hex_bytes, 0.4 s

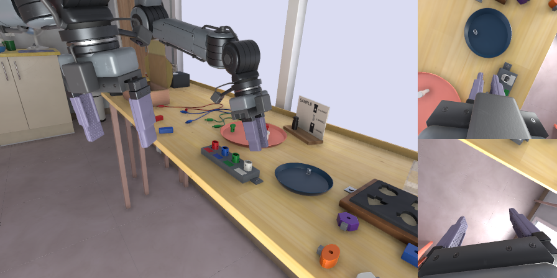R -136 148 349, 11 99 5, 93 -9 -37, 94. L 123 251 535, 24 94 -24, -69 -1 -72, 21. Base. Camera 312, 1 41 91, 100 -1 0

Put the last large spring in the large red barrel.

800800800800800800000B7667496291180B534C82800800800
